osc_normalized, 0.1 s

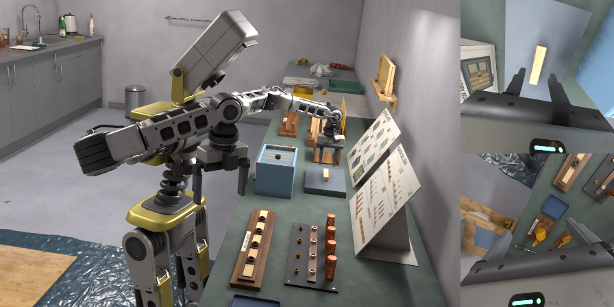R 330 -300 328, 0 0 -100, 49 87 0, 110. L 299 692 99, 0 0 -100, -95 -31 0, 46. Base. Camera 832 -1228 810, -43 84 -34, 88 48 6

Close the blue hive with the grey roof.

[0.000, 0.000, 0.000, 0.000, 0.000, 0.000, -1.00, -0.002, -0.003, -0.007, 0.000, 0.000, 0.000, 0.15, 0.000, 0.000, 0.000]
